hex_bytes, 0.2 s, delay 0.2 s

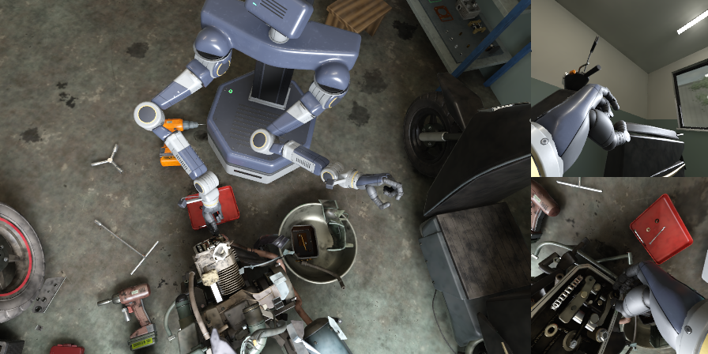R -41 1352 298, 39 43 -81, -27 90 35, 16, tips 15 32 124, 24 62 125, 6 62 125, -10 41 65, -22 39 58. L 511 964 315, 57 -4 -82, -40 86 -32, 12, tips 18 -28 106, 17 -66 108, 6 -43 74, -10 -40 66, -22 -39 60. Base. Camera 1641, 10 92 37, 99 -11 0

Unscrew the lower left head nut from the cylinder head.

80A7F87FC80E80AD2AD5E8008008008008008008008008008017F8811800800800800800800800800800DDC800800800800800800800800800800800800800800800800800800
